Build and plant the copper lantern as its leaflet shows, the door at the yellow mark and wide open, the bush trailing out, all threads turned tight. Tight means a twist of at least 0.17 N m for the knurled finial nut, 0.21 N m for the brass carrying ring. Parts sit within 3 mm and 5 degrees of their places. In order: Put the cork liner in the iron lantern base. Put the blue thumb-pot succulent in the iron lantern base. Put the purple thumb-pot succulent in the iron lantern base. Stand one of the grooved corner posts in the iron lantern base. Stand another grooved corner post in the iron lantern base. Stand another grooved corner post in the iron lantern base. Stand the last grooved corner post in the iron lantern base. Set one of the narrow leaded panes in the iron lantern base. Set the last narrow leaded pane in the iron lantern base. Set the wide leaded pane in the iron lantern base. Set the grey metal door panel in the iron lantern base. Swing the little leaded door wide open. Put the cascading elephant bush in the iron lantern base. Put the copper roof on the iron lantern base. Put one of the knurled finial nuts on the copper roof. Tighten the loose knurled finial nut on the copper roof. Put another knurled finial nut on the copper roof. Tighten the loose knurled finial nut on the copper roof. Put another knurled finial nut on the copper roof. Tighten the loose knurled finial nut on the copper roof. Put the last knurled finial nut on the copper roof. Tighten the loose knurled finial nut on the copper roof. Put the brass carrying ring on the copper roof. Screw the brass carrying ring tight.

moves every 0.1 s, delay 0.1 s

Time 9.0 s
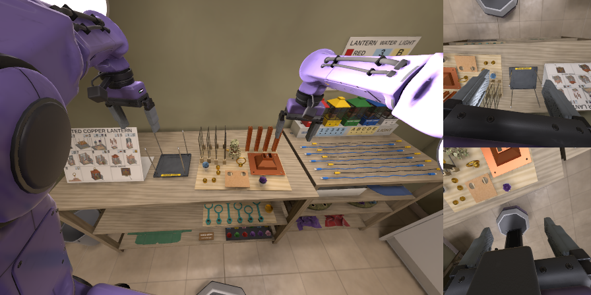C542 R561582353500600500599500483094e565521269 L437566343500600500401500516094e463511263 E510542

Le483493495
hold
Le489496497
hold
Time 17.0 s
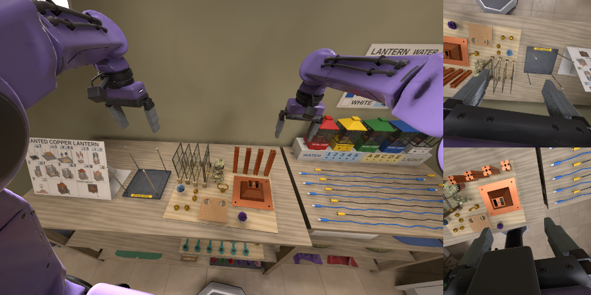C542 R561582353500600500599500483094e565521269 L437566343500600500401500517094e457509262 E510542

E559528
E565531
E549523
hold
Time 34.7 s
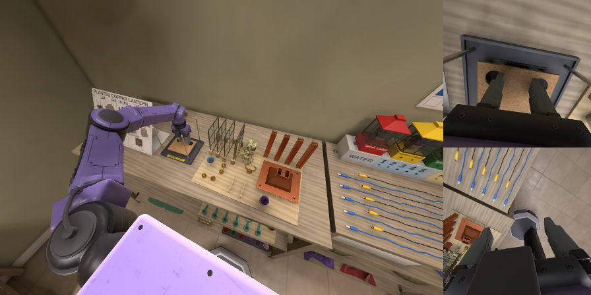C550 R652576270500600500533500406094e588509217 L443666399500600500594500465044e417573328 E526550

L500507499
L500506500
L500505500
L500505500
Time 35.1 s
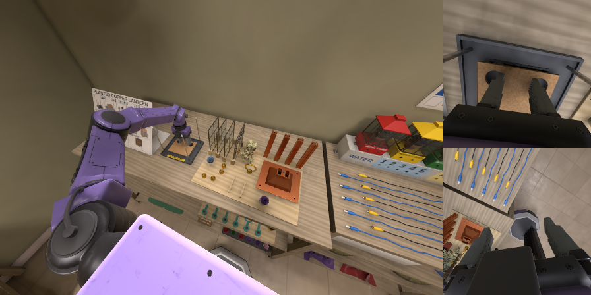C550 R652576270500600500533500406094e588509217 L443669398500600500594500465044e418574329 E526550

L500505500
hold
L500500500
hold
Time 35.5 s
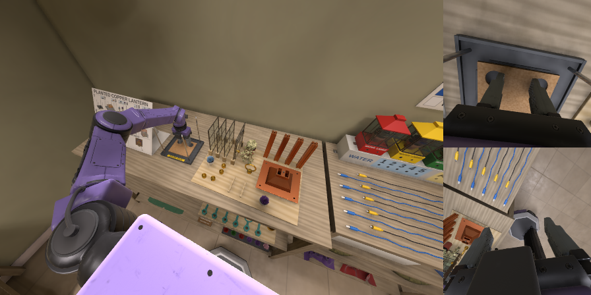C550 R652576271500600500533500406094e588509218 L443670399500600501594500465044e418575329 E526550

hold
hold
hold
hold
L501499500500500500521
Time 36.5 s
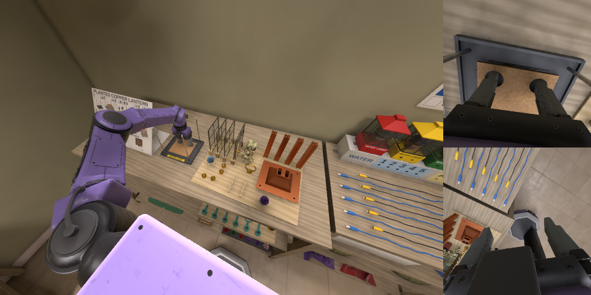C550 R652576270500600500533500406094e588509217 L444670398500600500594500465065e418575329 E526550

L500477499500503500500
L502459499500511500500
L506443496500522500500
L512431492500533500500
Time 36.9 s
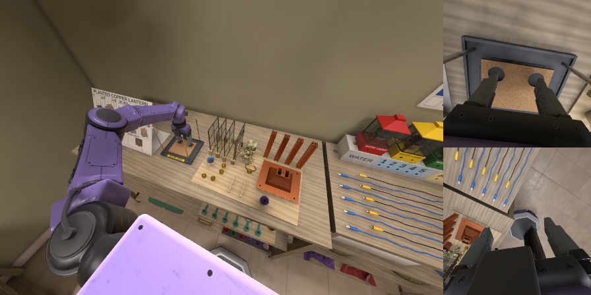C550 R652576270500600500533500406094e588509217 L444663398500600500592500461065e416571328 E526550

L516426487500543500500
L520427482499551501500
L523431477499556501500
L525437472499558501500
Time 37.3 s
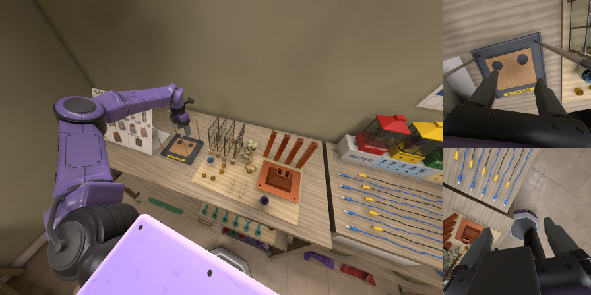C550 R652576271500600500533500406094e588509217 L449638395500600501564500423065e410560323 E526550

L527444467499558500500
L528454460499558500500
L530466456499556501500
L531481453500553501500
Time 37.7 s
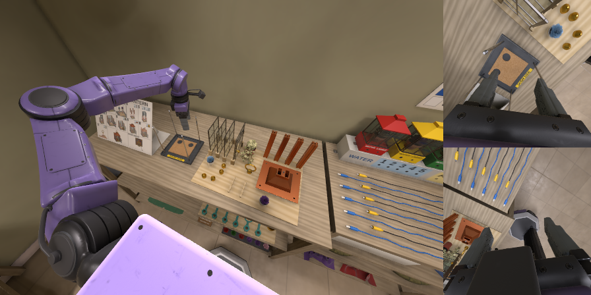C550 R652576270500600500533500406094e588509217 L458617384500600501498501400065e406551318 E526550

L533497454499550501500
L534514457499548500500
L536529465499546500500
L537546476499544500500
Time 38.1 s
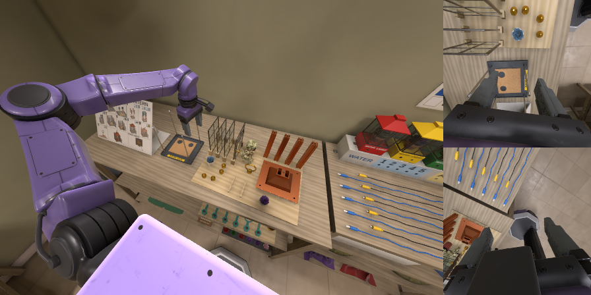C550 R652576271500600500533500406094e588509218 L470614368499600501440500420065e405548316 E526550

L534558487499541500500
L529567497499535500500
L521567502499525499500
L513561503500514499500
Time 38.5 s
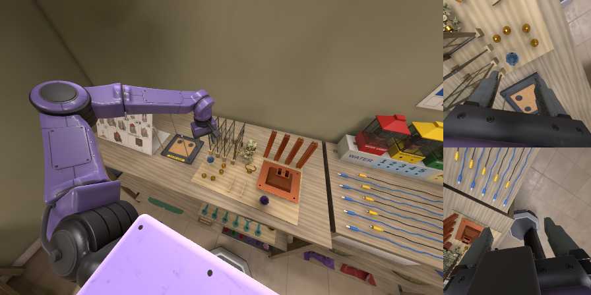C550 R652576271501600500533500406094e588509217 L482632362499600500408499460065e413551322 E526550

L506550502
L502535501
L500521501
L500510500
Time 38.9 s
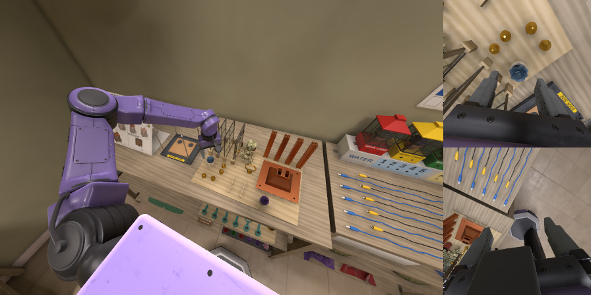C550 R652576270501600500533500406094e588509217 L485651362499600500404499472065e420557327 E526550

hold
hold
L500500500
hold
L500503500500500500497
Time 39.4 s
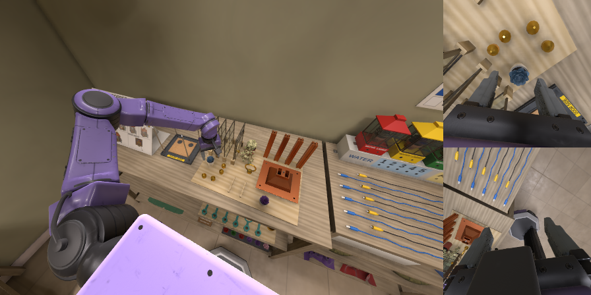C550 R652576270500600500533500406094e588509217 L485654362500600500404500471065e420559328 E526550

L498509500
L497517501
L497525501
L498527501
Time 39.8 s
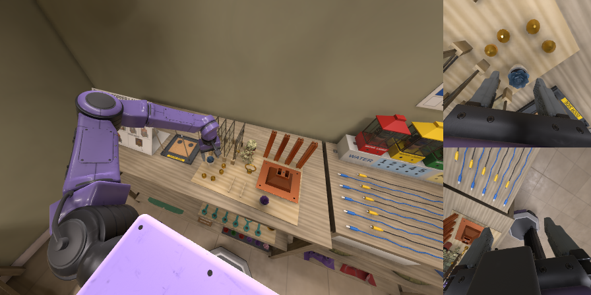C550 R652576271500600500533500406094e588509217 L485657363500600500404500471062e420560328 E526550

L498522500
L499514500500500499497
hold
hold
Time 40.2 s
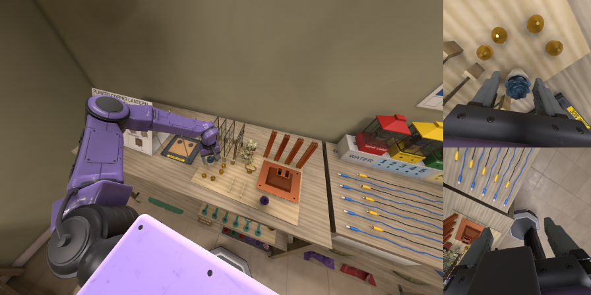C550 R652576270500600500533500406094e588509217 L484665363500600500404500471059e422563329 E526550

hold
hold
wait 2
L500500500500500500497
hold
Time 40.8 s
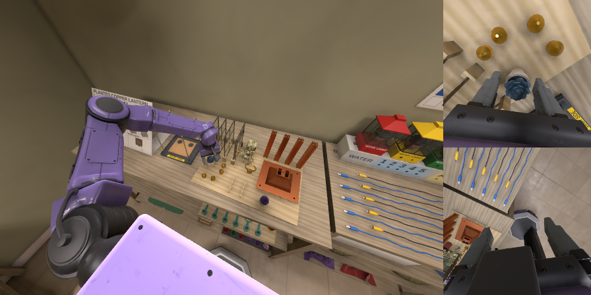C550 R652576270500600500533500406094e588509217 L484665363500600500404500471058e422564329 E526550

L500500499500500500497
hold
L500500500500500500497
hold
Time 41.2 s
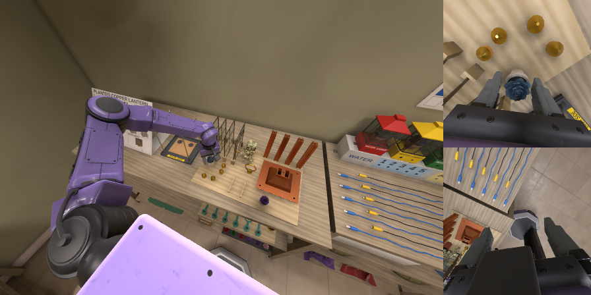C550 R652576270500600500533500406094e588509217 L484665363500600500404500471050e422564329 E526550

L500500500500500500497
hold
L500500500500500500497
hold
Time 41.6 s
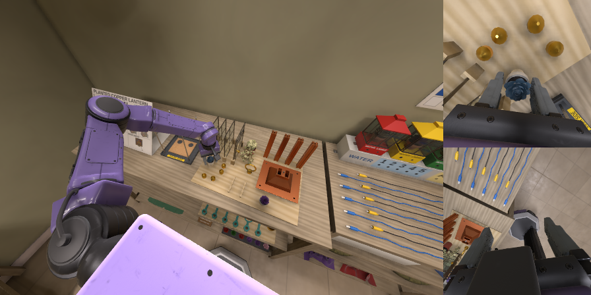C550 R652576270500600500533500406094e588509217 L484665363500600500404500471044e422564329 E526550

L500500500500500500497
hold
L500500500500500500497
hold
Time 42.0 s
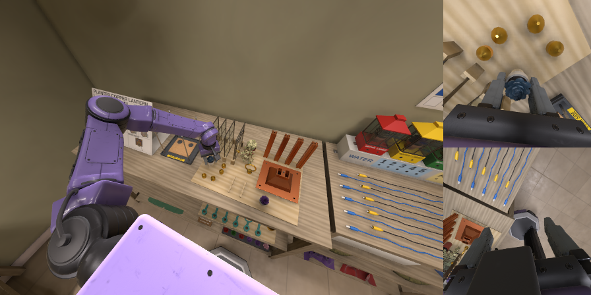C550 R652576270500600500533500406094e588509217 L484665363500600500404500471042e422564330 E526550

L500497500
L500491500500500500496
L500485499500500500508
L499482498
L496477495500497500500
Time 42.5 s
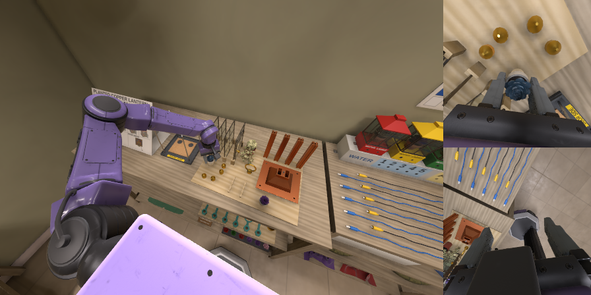C550 R652576270500600500533500406094e588509217 L484662363501600500404501471042e421563329 E526550

L492468492500490500500
L488457491500478501500
L484448493500464501500
L482446497499454500500
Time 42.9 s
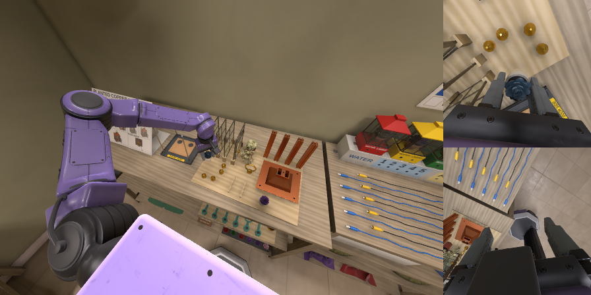C550 R652577270500600500533500406094e588509217 L481650360500600501410501456042e415558326 E526550

L481452504499452500500
L482463510499454500500
L482473516499457501500
L482480521500457500500
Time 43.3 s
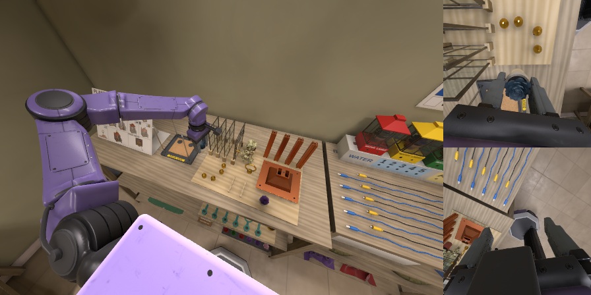C550 R652576271500600500533500406094e588509218 L475633362500600500448500414042e407554320 E526550

L481486525500456500500
L479492528500454500500
L476498532500450500500
L473504535500446501500
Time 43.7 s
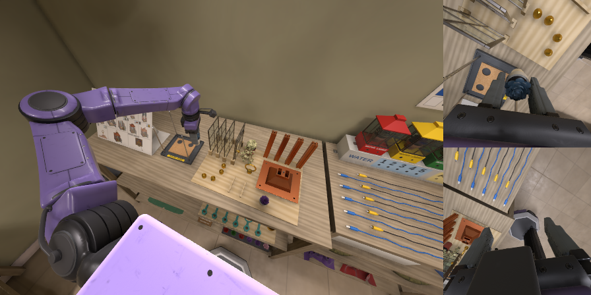C550 R652576271500600500533500406094e588509217 L468629371500600500502500400042e405554318 E526550

L471510537500444501500
L469515537501444501500
L465520539501444500500
L460525539501448500500
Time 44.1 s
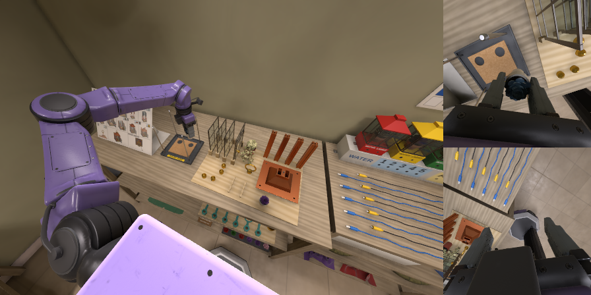C550 R652576270500600500533500406094e588509217 L457633384500600499565500424042e407556320 E526550

L456529539501459500500
L457531536501472500500
L462528529501486501500
L470523520
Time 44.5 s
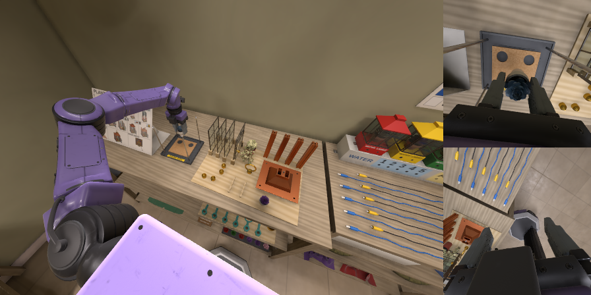C550 R652576270501600500533500406094e588509217 L442643397501600499593499463042e410562323 E526550

L480518512
L488517506
L495523503
L498527501500500500500
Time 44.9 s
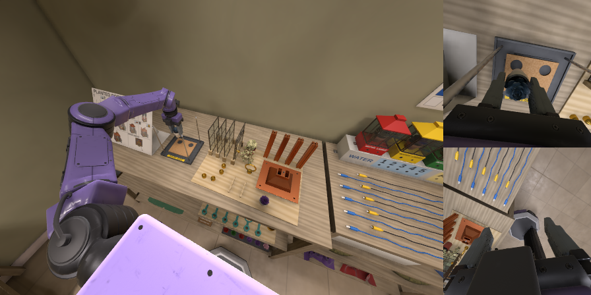C550 R652576270500600500533500406094e588509217 L435650402500600500594500465042e412566326 E526550

L500525500
L500517500
L500508500
hold
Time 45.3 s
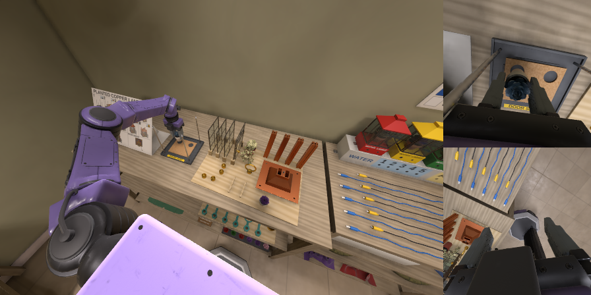C550 R652576270500600500533500406094e588509217 L434658402499600500594500465042e414570327 E526550

L501500499
hold
hold
L500501500
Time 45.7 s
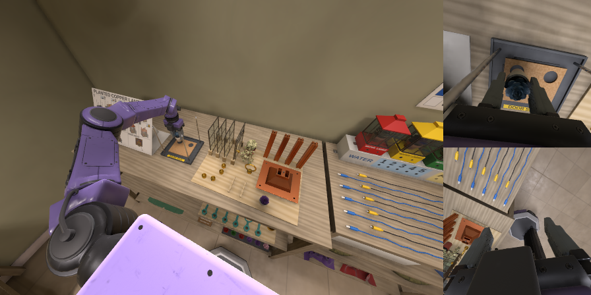C550 R652576271500600500533500406094e588509217 L435658402500600500594500465042e415571327 E526550

L500503500
L500505500
L500506500
L500506500
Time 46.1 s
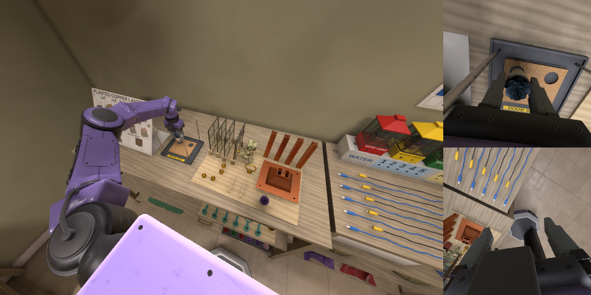C550 R652576270500600500533500406094e588509217 L435660402500600500594500465042e415571327 E526550

L499506500
L499507499
L499507499
L500507500
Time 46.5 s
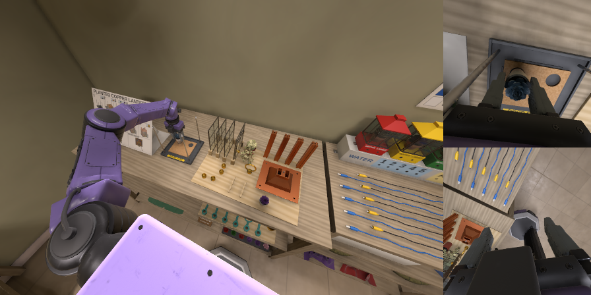C550 R652576270500600500533500406094e588509217 L434662401500600500594500465042e416572328 E526550

L500505500
hold
hold
L500501500500500500515
